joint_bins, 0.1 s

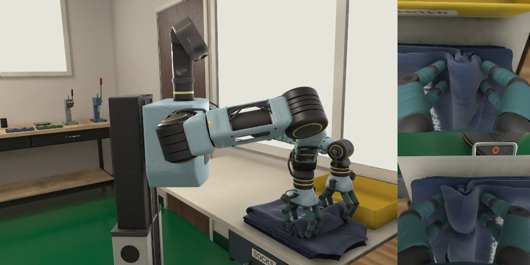R joints 104 4 -126 94 -75 56 132, 413 14 68, 0 -1 -100, -62 79 0, 52, tips 18 -34 131, 19 34 131, -19 34 131, -19 -34 131. L joints 76 24 -89 67 -100 81 -8, 566 136 68, 0 -1 -100, 62 -78 1, 53, tips 19 35 131, 19 -34 131, -19 -34 131, -19 34 131. Torso joints 716. Base. Camera 176 -928 532, -8 98 -16, 100 8 -3

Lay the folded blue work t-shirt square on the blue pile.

127 128 128 128 128 128 127 106 128 125 129 128 136 129 128 134 129 128 123 129 128 127 128 126 128 128 127 119 128 128 128 128 128 128 128 128 128 128 128 128 128 128 128 128
